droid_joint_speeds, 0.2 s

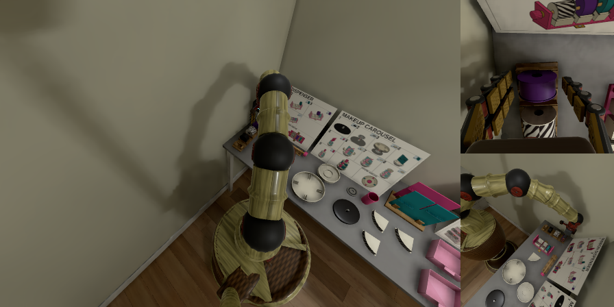R joints 51 47 24 59 0 50 33, 496 -571 56, -1 0 -100, -99 -10 1, 74. Torso joints 252. Base. Camera 29 134 932, 40 -38 -83, -69 -72 0

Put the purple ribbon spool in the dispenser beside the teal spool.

[0.00, 0.03, 0.01, -0.01, 0.00, -0.03, 0.00, 0.60, 0.000, 0.000, 0.000, 0.00]
